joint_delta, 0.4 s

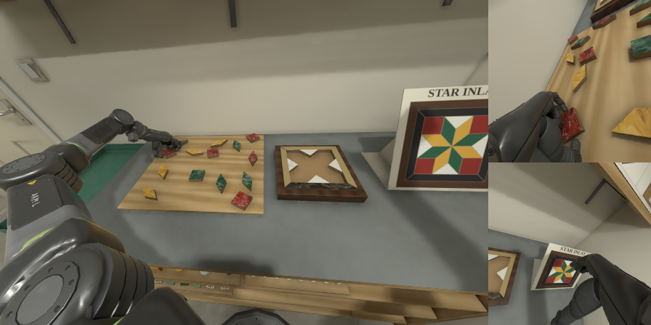R joints 133 18 -83 56 -95 95 -142, 599 -116 1229, 0 0 -100, 100 0 0, 96, tips 15 -12 123, 21 106 124, 4 106 125, -13 107 122, -28 104 102. L joints 104 91 -101 55 125 -67 -63, 389 701 853, 0 0 -100, -95 32 0, 37, tips 15 -11 113, 15 -82 113, 7 -44 74, -9 -40 66, -21 -39 59. Torso joints 199. Base. Head 36 35. Camera 134 55 1291, 58 48 -66, 58 -81 -8

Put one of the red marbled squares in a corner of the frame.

L500500500500500500500490t501494494i501506495m500500500r500500500l500501500 B500500500
